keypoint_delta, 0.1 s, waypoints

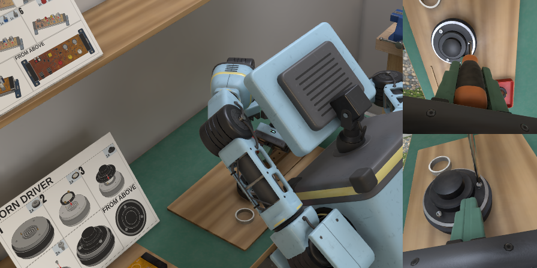R 75 1293 1552, -54 54 -65, -77 -1 64, 0. L 34 1155 1532, 0 100 -1, -50 1 87, 29. Base. Camera 1360, -4 60 80, 100 7 0

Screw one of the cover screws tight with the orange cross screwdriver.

R499505499502503502502504502 L500508501521500476479500521 B500500500
